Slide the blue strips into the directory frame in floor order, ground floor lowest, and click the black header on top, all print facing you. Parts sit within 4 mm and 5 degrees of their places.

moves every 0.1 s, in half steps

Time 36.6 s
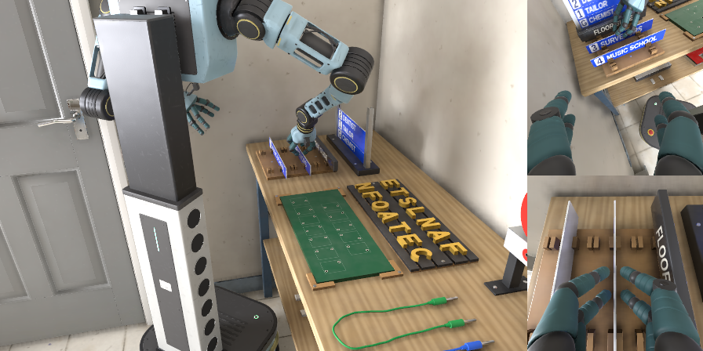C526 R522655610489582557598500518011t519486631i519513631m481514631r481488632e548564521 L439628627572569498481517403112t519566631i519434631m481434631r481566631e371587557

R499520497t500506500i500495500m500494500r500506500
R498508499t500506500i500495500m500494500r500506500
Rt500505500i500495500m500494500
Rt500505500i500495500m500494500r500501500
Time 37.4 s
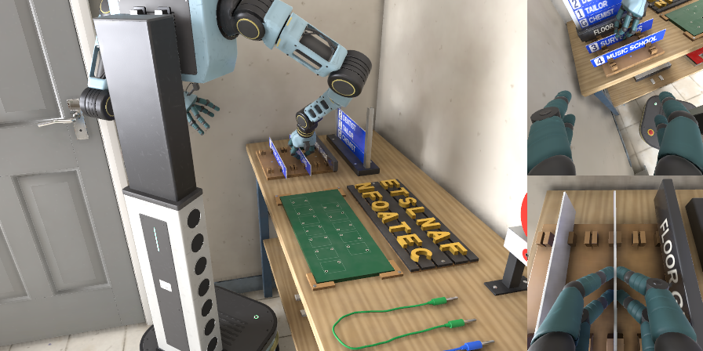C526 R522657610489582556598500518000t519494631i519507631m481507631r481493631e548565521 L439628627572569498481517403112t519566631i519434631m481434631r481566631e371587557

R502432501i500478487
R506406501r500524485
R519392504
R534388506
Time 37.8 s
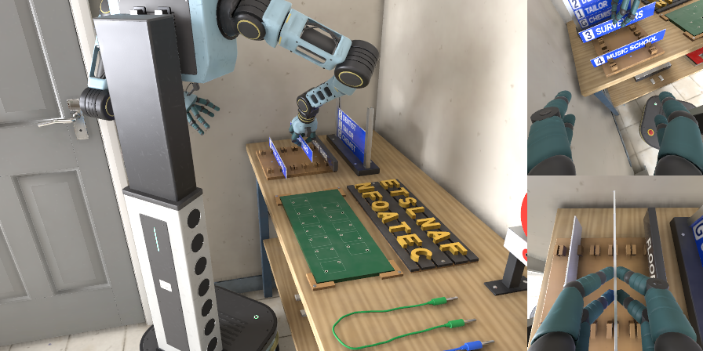C526 R524642610490582557598500518000t519494630i519507631m481507631r481494631e552558518 L439628627572569498481517403112t519566631i519434631m481434631r481566631e371587557

R552392510
R565396512
R574400513
R575402514500500500500
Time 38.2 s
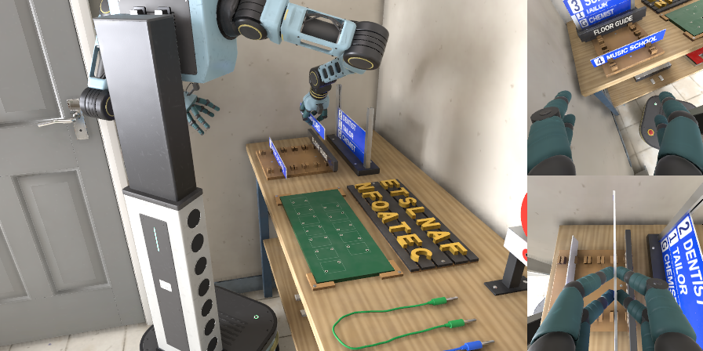C526 R535623612490582556598500518000t519494630i519507631m481507631r481494631e555546513 L439628627572569498481517403112t519566631i519434631m481434631r481566631e371587557

R575404514e508450486
R577404515
R582408515
R588418516
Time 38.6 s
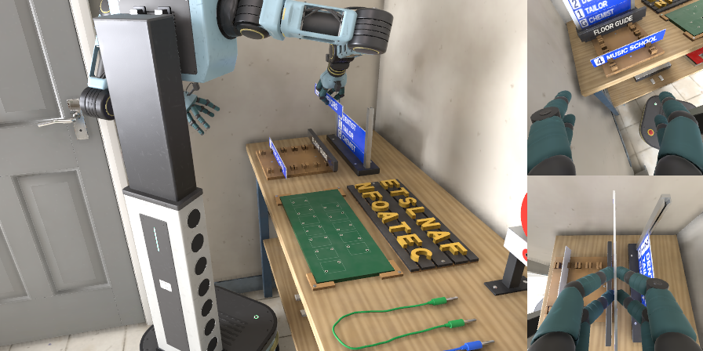C526 R549606615490582556598500518000t519494630i519507631m481507631r481494631e556538511 L439628627572569498481517403112t519566631i519434631m481434631r481566631e371587557

R597444517
R598468518
R584490514
R558500511
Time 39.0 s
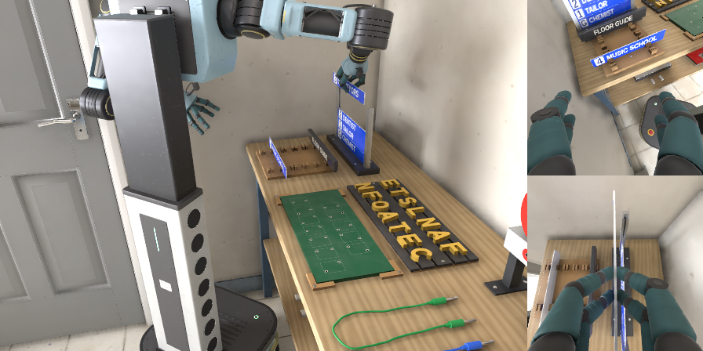C526 R567599618489582556598501518000t519494630i519507631m481507631r481494631e557538514 L439628627572569498481517403112t519566631i519434631m481434631r481566631e371587557

R530504504
hold
hold
hold
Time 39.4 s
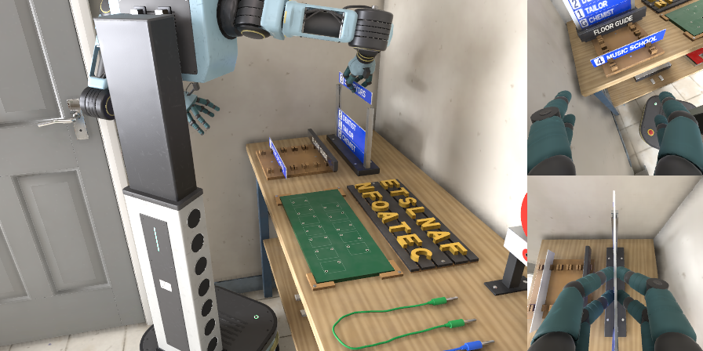C526 R571600619489582556598500518000t519494630i519507631m481507631r481494631e557538515 L439628626572569498481517403112t519566631i519434631m481434631r481566631e371587557

hold
R497506501
R495514501500502500500
R496524500
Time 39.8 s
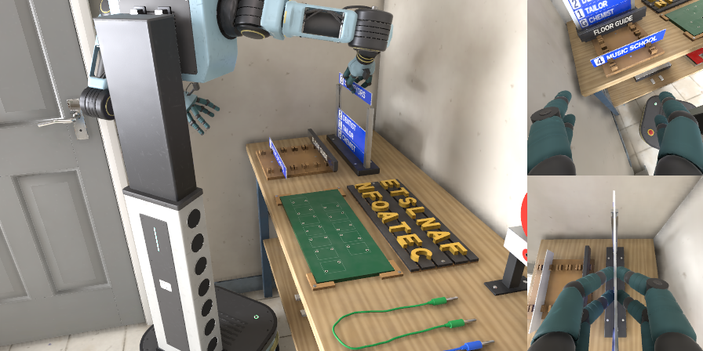C526 R571601619490582556598500518000t519494630i519507631m481507631r481494631e557539516 L439628627572569498481517403112t519566631i519434631m481434631r481566631e371587557

R496534500
R497556498
R497576498
R497588498
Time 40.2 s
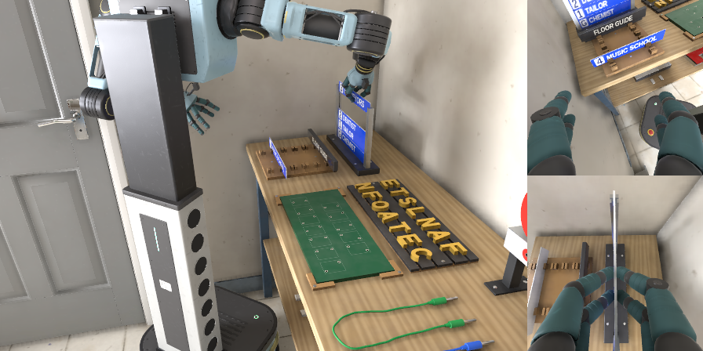C526 R571610619490582556598500517000t519494630i519507631m481507631r481494631e557542517 L439628626572569498481517403112t519566631i519434631m481434631r481566631e371587557

R498588499
R498570499
R497546498t500510495i500483491m500482490r500518491
R497520498t500504498i500494497m500494497r500506497
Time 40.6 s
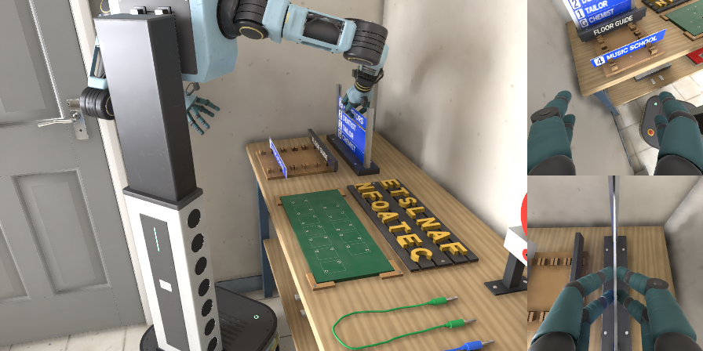C526 R571624619490582557598500517000t519494631i519507631m481507631r481494631e556548521 L439628627572569498481517403112t519566631i519434631m481434631r481566631e371587557

Rt500499500i500501500m500501500r500499500
Rt500497500i500503500m500503500r500497500
Rt500495500i500505500m500505500r500495500
R497496501t500491499i500508499m500509499r500491499
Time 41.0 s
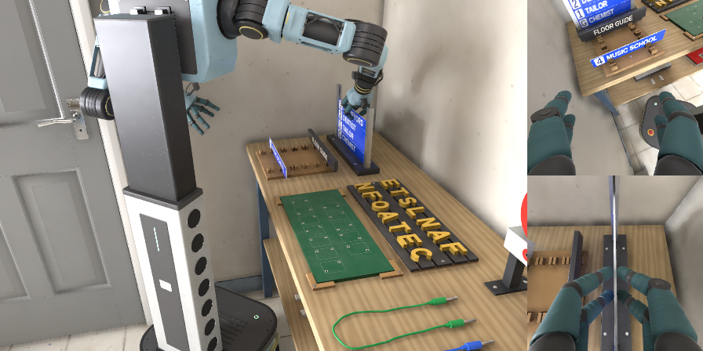C526 R571625619490582557599500517004t519490631i519510631m481510632r481490632e556548521 L439628626572569498481517403112t519566631i519434631m481434631r481566631e371587557

Rt500494500i500506500m500507499r500493499
Rm500504500r500496500
R498496499m500501500
R497480498
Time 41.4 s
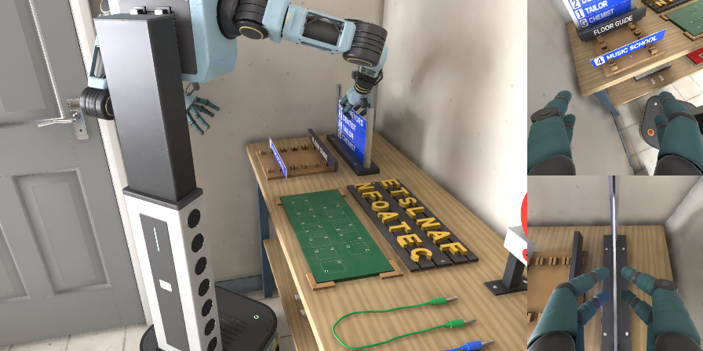C526 R571625619490582557599500517015t519484631i519516631m481517631r481484631e556548521 L439628627572569498481517403112t519566631i519434631m481434631r481566631e371587557

R494462499
R481446496
R462440494
R431456488
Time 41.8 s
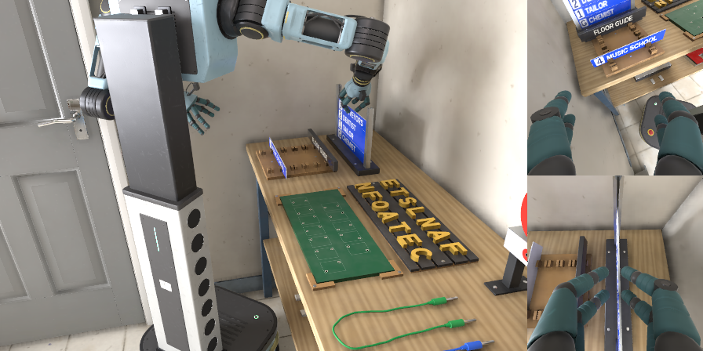C526 R568617618490582557599500517015t519484631i519516631m481517631r481484631e556544518 L439628627572569498481517403112t519566631i519434631m481434631r481566631e371587557

R403482483e501478475
R385512479
R379534478499498502500
R380552476
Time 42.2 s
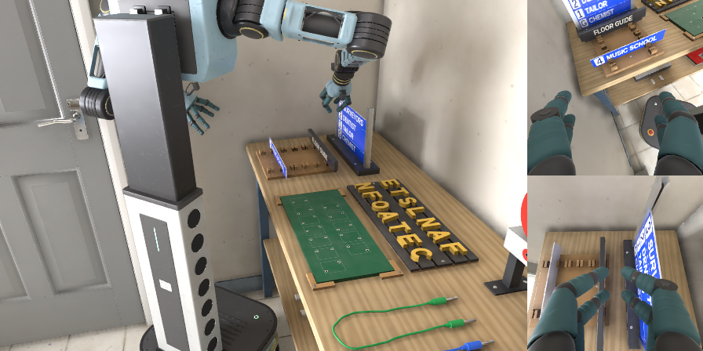C526 R550617615491582556599500517015t519484631i519516631m481517631r481484631e556542514 L439628626572569498481517403112t519566631i519434631m481434631r481566631e371587557

R383560478
R385564479
R385564479
R386564478
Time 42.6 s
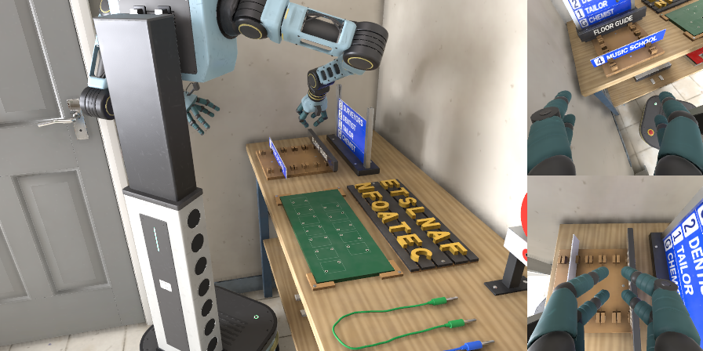C526 R529629611490582556598500518015t519484631i519516631m481517631r481484631e555549515 L439628627572569498481517403112t519566631i519434631m481434631r481566631e371587557

R386564478
R388564479
R394562480e468568519
R414550485e472556516
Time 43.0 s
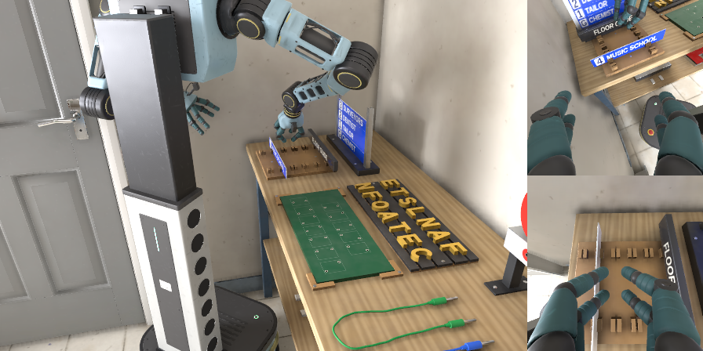C526 R509641608490582556598501518015t519484631i519516631m481517631r481484631e550561518 L439628627572569498481517403112t519566631i519434631m481434631r481566631e371587557

R440534488e477540512
R467516493e485522505
R486506496e495508501
Re499502502
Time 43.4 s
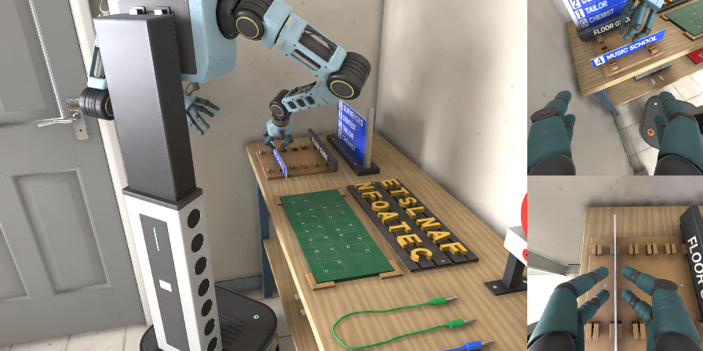C526 R501645606490582556598500518015t519484631i519516631m481517631r481484631e547567520 L439628627572569498481517403112t519566631i519434631m481434631r481566631e371587557

R498500499
hold
R499502497
R501512498501500498500
R501526498
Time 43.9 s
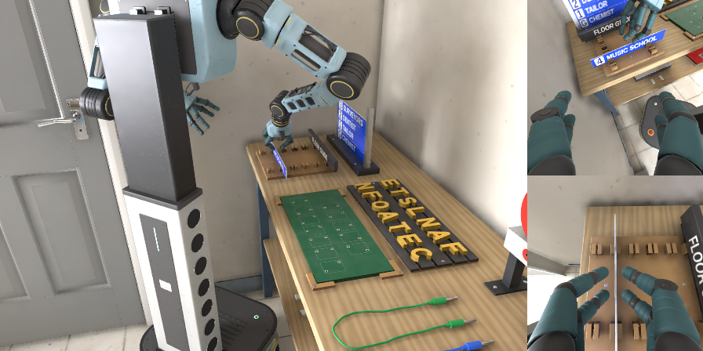C526 R501646606490582556598500518015t519484631i519516631m481517631r481484631e546567520 L439628627572569498481517403112t519566631i519434631m481434631r481566631e371587557

R501542498
R499554497t500504500i500495500m500495500r500506500
R499550497
R499538497t500504500i500495500m500495500r500506500
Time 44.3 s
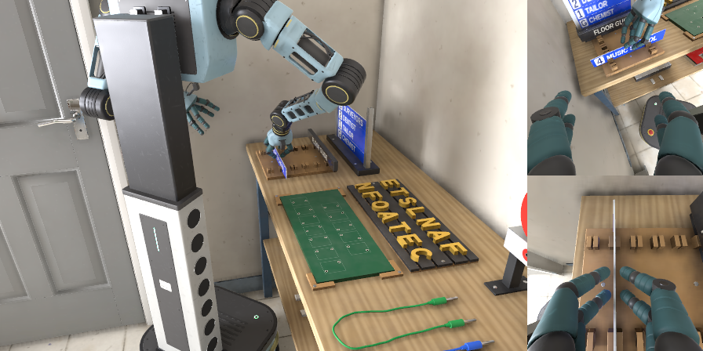C526 R501655606490582556598500518010t519487631i519513631m481514631r481488631e543571520 L439628627572569498481517403112t519566631i519434631m481434631r481566631e371587557

R499520497t500504500i500495500m500495500r500506500
R498508499t500504500i500495500m500495500r500506500
Rt500504500i500495500m500495500r500506499
Rt500504500i500497500m500495500r500500499
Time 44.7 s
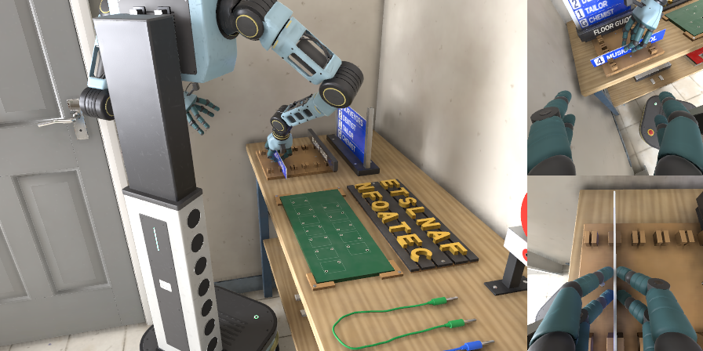C526 R501657606490582556598500518001t519491631i519508631m481509631r481492632e542572521 L439628627572569498481517403112t519566631i519434631m481434631r481566631e371587557

Rt500499500i500498499m500499499r500503499
Rt500505497i500489495m500490495r500513494
Rt500511494i500481490m500482490r500522489
Rt500515492i500477486m500477487r500526485
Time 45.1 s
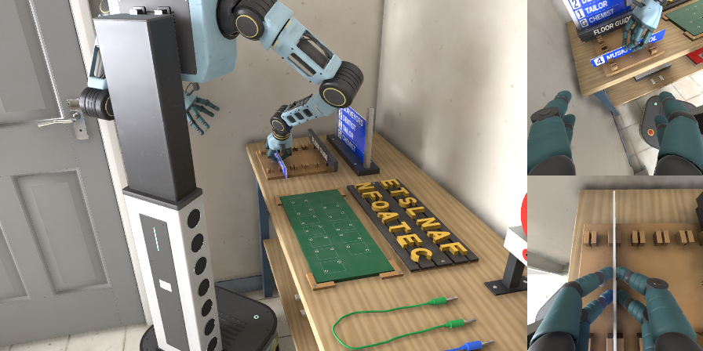C526 R501657606490582556598500518000t519492630i519507631m481507631r481493631e542572521 L439628627572569498481517403112t519566631i519434631m481434631r481566631e371587557

R500500500
Ri500478487
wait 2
R501482498m500479488
R501462498e517478498
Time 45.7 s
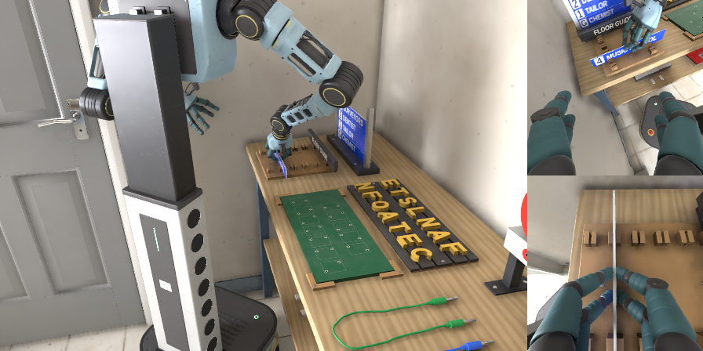C526 R501657606490582556598500518000t519493630i519506630m481506630r481493631e543572521 L439628627572569498481517403112t519566631i519434631m481434631r481566631e371587557

R504428500
R511404502
R529392505
R552392510
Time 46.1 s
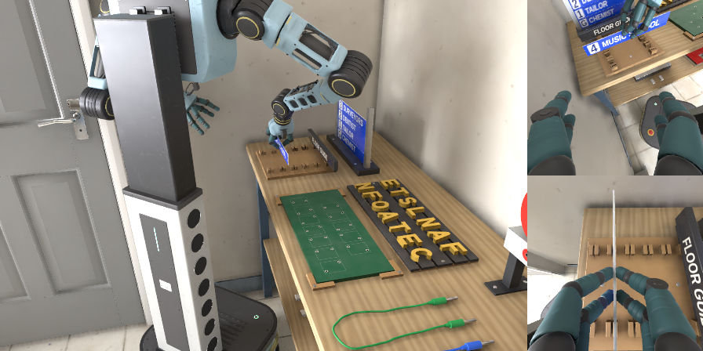C526 R504642606490582556598500517000t519493630i519506630m481507630r481493631e548564519 L439628627572569498481517403112t519566631i519434631m481434631r481566631e371587557

R575402514
R590412515
R598418518
R600420519
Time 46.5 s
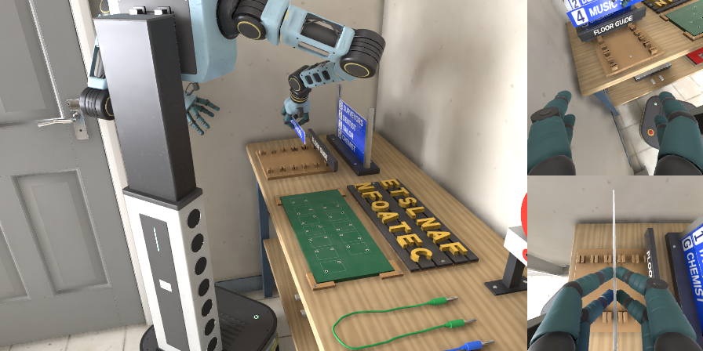C526 R519625609490582556598500518000t519493630i519506630m481507630r481493631e554551514 L439628627572569498481517403112t519566631i519434631m481434631r481566631e371587557

R598420518
R598420518
R598420518
R598422518
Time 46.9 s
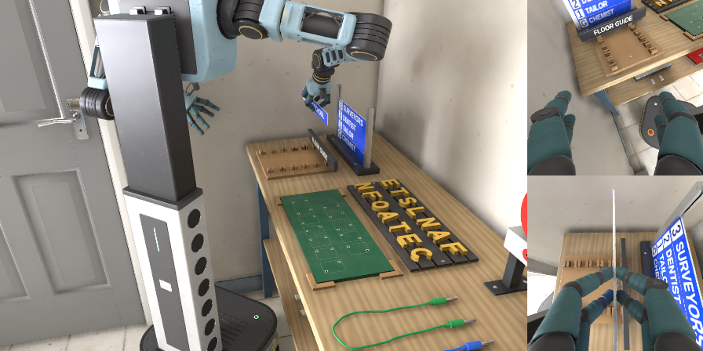C526 R538611613490582556598500518000t519493630i519506630m481507630r481493631e556541510 L439628627572569498481517403112t519566631i519434631m481434631r481566631e371587557

R601426517
R605434519
R609454519
R609476519e507496525
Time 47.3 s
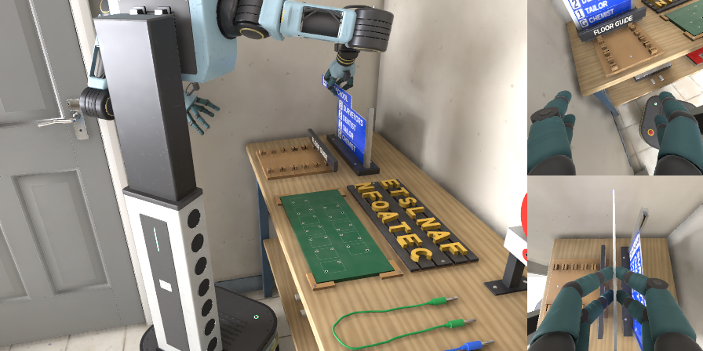C526 R557599616490582556598500518000t519493630i519506630m481507630r481493631e556538511 L439628626572569498481517403112t519566631i519434631m481434631r481566631e371587557

R590494515e506500526
R563502511e503506523
R532504505e500508512
Re500506507
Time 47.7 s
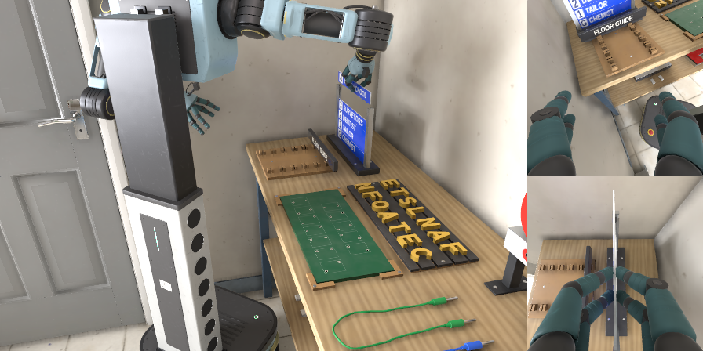C526 R571599619489582556598500518000t519493630i519506630m481507630r481493631e557539515 L440628627572569498481517403112t519566631i519434631m481434631r481566631e371587557

hold
hold
hold
hold
hold
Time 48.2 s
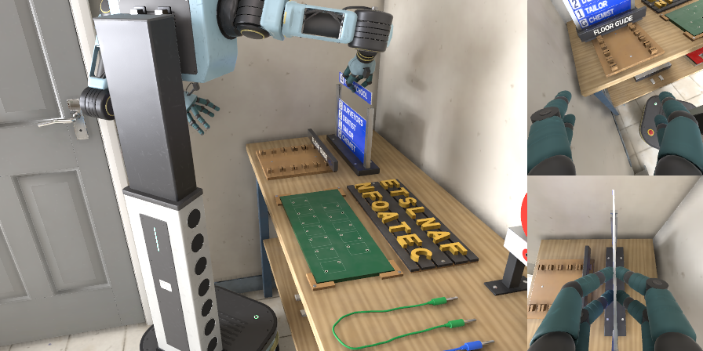C526 R571599619490582556598500518000t519493630i519506630m481507630r481493631e557539515 L439628627572569498481517403112t519566631i519434631m481434631r481566631e371587557

hold
R496496500
hold
hold
R497498498
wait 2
R497504498
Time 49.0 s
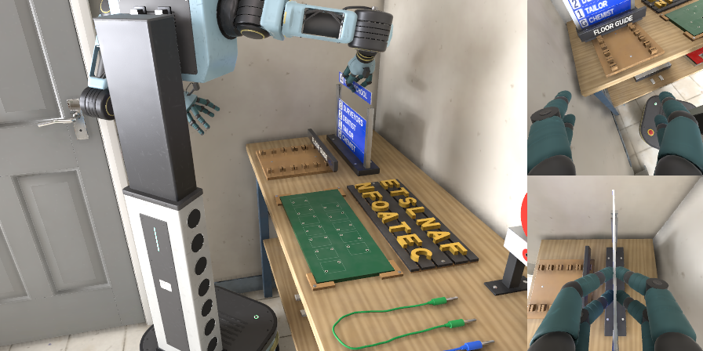C526 R571599619490582556598500518000t519493630i519506630m481507630r481493631e557539515 L439628627572569498481517403112t519566631i519434631m481434631r481566631e371587557

R497514498497500501500
R497524498t500513494m500478487r500525485
R496532500
R496550500
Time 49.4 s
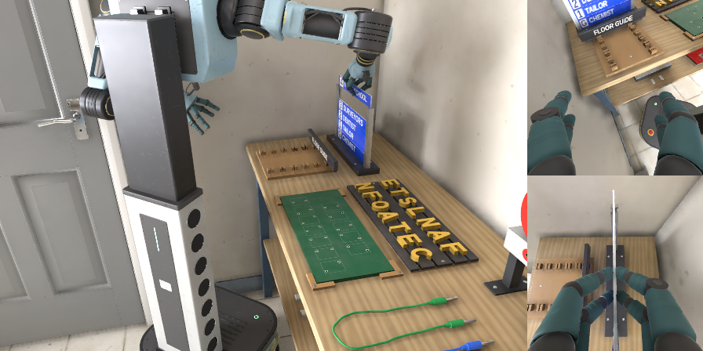C526 R571603618490583555598500518000t519493630i519506630m481507630r481493631e557540516 L439628627572569498481517403112t519566631i519434631m481434631r481566631e371587557

R497564498
R497560498
R497544498t500510495i500484491m500483491r500519489
R497522498t500503498i500494497m500494497r500507497
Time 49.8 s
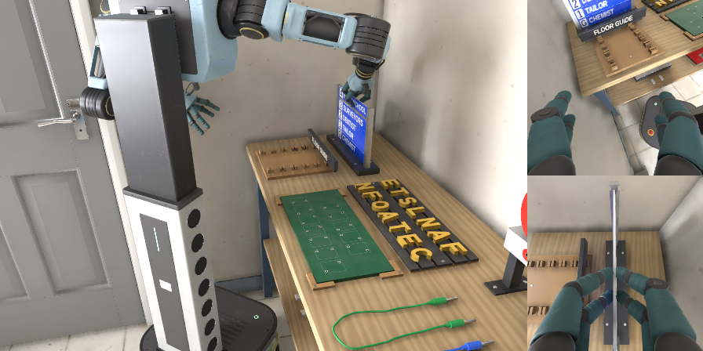C526 R571614618489583555598501518000t519493630i519506631m481507630r481493631e557544518 L439628627572569498481517403112t519566631i519434631m481434631r481566631e371587557

R497504498t500499500i500501500m500501500r500499500
Rt500497500i500503500m500503500r500497500
Rt500495500i500505500m500505500r500495500
Rt500492501i500508500m500508500r500491500
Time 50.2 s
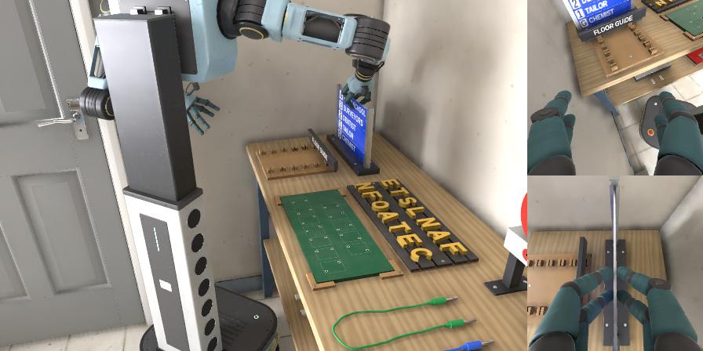C526 R571615618490583555598500518004t519490630i519510631m481510631r481490632e556544518 L439628626572569498481517403112t519566631i519434631m481434631r481566631e371587557

Rt500495501m500506500r500493500
Ri500504500
R497496501r500499499
R497484501
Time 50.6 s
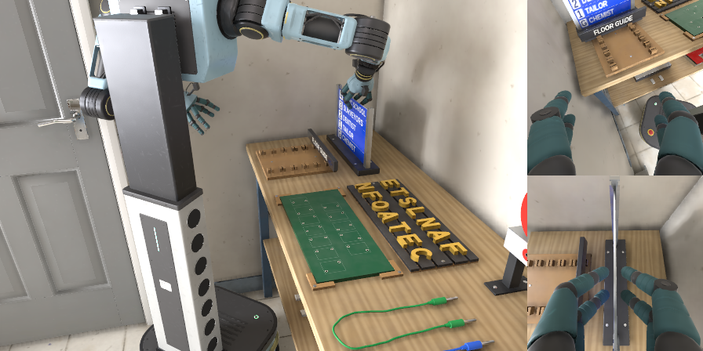C526 R571615618490583555598500518015t519484631i519516631m481516631r481484631e557544518 L439628627572569498481517403112t519566631i519434631m481434631r481566631e371587557

R496468500t500494500i500506500m500506500r500494500
R488448497503500499500t500493500i500507500m500507500
R475440495504500500500
R448452490509500501500
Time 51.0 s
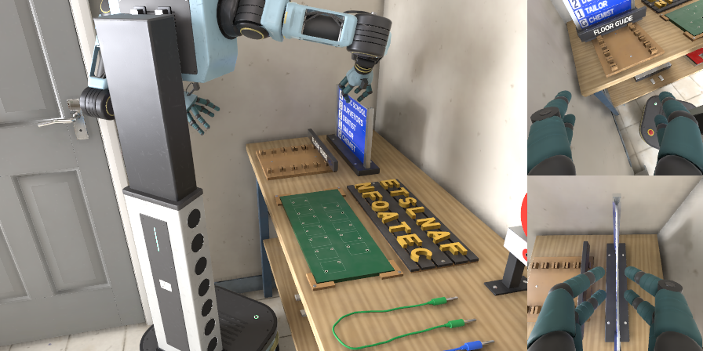C526 R569607618490582556598500518027t519478631i519521631m481521631r481479631e557541515 L439628627572569498481517403112t519566631i519434631m481434631r481566631e371587557

R425478486512500503500
R412514484512500503500
R414546485512500503500
R430576489
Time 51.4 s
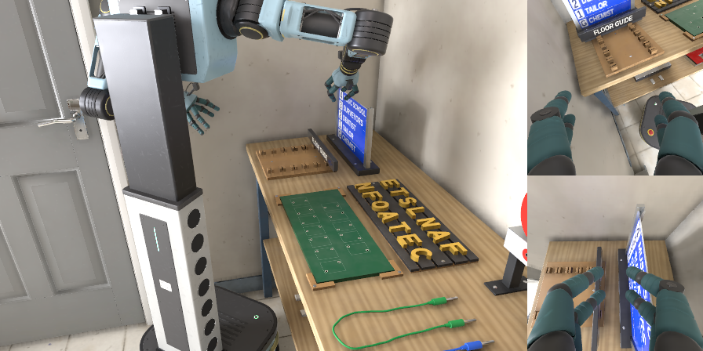C526 R556608616490578562599499517029t519478631i519523631m481523631r481478631e556540510 L439628626572569498481517403112t519566631i519434631m481434631r481566631e371587557

R448596493e499526518
R460608493
R465610493
R466610492
